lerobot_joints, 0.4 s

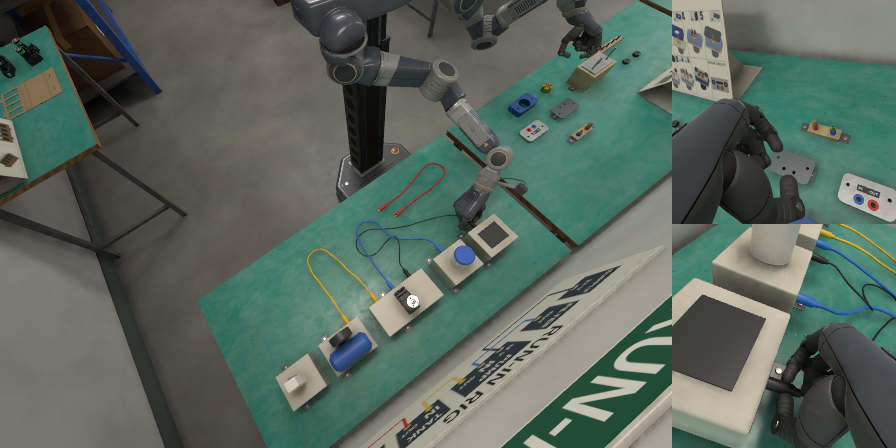R joints -53 68 88 51 -113 -66 114, 608 -111 34, 35 -2 -94, -5 -100 0, 3, tips 14 33 106, 18 59 108, 7 45 63, -10 43 56, -22 42 51. L joints 83 44 -39 116 43 -101 36, 408 443 228, 25 -27 -93, -73 -69 0, 14, tips 17 -26 107, 17 -67 108, 6 -43 74, -10 -40 66, -22 -39 59. Torso joints 577. Base. Camera 716 -603 1004, -37 13 -92, 57 81 -11
{"right_j1.pos": -52.9, "right_j2.pos": 67.6, "right_j3.pos": 88.2, "right_j4.pos": 51.1, "right_j5.pos": -113.4, "right_j6.pos": -66.0, "right_j7.pos": 113.6, "right_grip.pos": 4, "right_thumb_x.pos": 14.0, "right_thumb_y.pos": 33.3, "right_thumb_z.pos": 105.8, "right_index_x.pos": 18.2, "right_index_y.pos": 58.6, "right_index_z.pos": 108.1, "right_middle_x.pos": 6.6, "right_middle_y.pos": 45.0, "right_middle_z.pos": 63.0, "right_ring_x.pos": -9.9, "right_ring_y.pos": 43.1, "right_ring_z.pos": 56.3, "right_little_x.pos": -22.3, "right_little_y.pos": 41.7, "right_little_z.pos": 50.7, "left_j1.pos": 82.9, "left_j2.pos": 43.8, "left_j3.pos": -39.4, "left_j4.pos": 115.6, "left_j5.pos": 43.1, "left_j6.pos": -100.6, "left_j7.pos": 36.5, "left_grip.pos": 15, "left_thumb_x.pos": 17.2, "left_thumb_y.pos": -26.2, "left_thumb_z.pos": 106.5, "left_index_x.pos": 17.2, "left_index_y.pos": -67.5, "left_index_z.pos": 107.8, "left_middle_x.pos": 6.4, "left_middle_y.pos": -43.5, "left_middle_z.pos": 73.9, "left_ring_x.pos": -10.0, "left_ring_y.pos": -40.3, "left_ring_z.pos": 65.9, "left_little_x.pos": -21.6, "left_little_y.pos": -38.8, "left_little_z.pos": 59.5, "t1.pos": 577.3, "forward.pos": 0.0, "left.pos": 0.0, "turn_left.pos": 0.0}

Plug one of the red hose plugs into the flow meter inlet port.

{"right_j1.pos": -54.1, "right_j2.pos": 68.4, "right_j3.pos": 88.1, "right_j4.pos": 53.5, "right_j5.pos": -113.0, "right_j6.pos": -66.7, "right_j7.pos": 112.2, "right_grip.pos": 17, "right_thumb_x.pos": 16.8, "right_thumb_y.pos": 25.6, "right_thumb_z.pos": 106.0, "right_index_x.pos": 16.9, "right_index_y.pos": 67.7, "right_index_z.pos": 107.0, "right_middle_x.pos": 6.6, "right_middle_y.pos": 45.0, "right_middle_z.pos": 69.0, "right_ring_x.pos": -9.8, "right_ring_y.pos": 40.7, "right_ring_z.pos": 63.8, "right_little_x.pos": -21.1, "right_little_y.pos": 39.2, "right_little_z.pos": 57.2, "left_j1.pos": 83.0, "left_j2.pos": 43.7, "left_j3.pos": -39.3, "left_j4.pos": 115.7, "left_j5.pos": 43.2, "left_j6.pos": -100.7, "left_j7.pos": 36.4, "left_grip.pos": 14, "left_thumb_x.pos": 17.1, "left_thumb_y.pos": -26.7, "left_thumb_z.pos": 106.4, "left_index_x.pos": 16.6, "left_index_y.pos": -67.6, "left_index_z.pos": 108.4, "left_middle_x.pos": 6.4, "left_middle_y.pos": -43.3, "left_middle_z.pos": 73.8, "left_ring_x.pos": -10.0, "left_ring_y.pos": -40.4, "left_ring_z.pos": 65.5, "left_little_x.pos": -21.1, "left_little_y.pos": -39.3, "left_little_z.pos": 59.1, "t1.pos": 577.4, "forward.pos": 0.0, "left.pos": 0.0, "turn_left.pos": 0.0}
